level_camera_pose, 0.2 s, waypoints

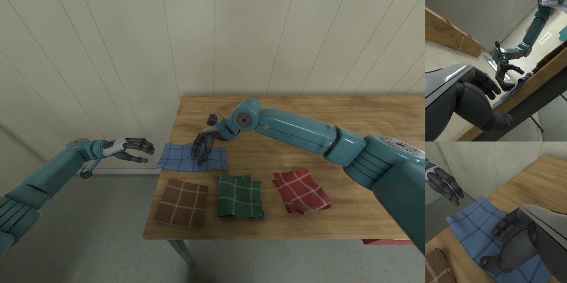R -52 397 324, -46 76 -46, -37 31 88, 44, tips 15 17 124, 21 76 125, 4 76 125. L -236 425 353, 82 57 5, -57 82 -4, 43, tips 15 -18 124, 21 -76 125, 4 -76 125. Base. Head 0 45. Camera 1226, 0 71 71, 100 0 0
R487599331454576454463531588044t500500500i500500500m500500500 L441606338582557505443582496043t500500500i500500500m500500500 B500500500 E500500

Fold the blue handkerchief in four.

Ri500499500m500501500 L442606338582557505443582496043t499499500
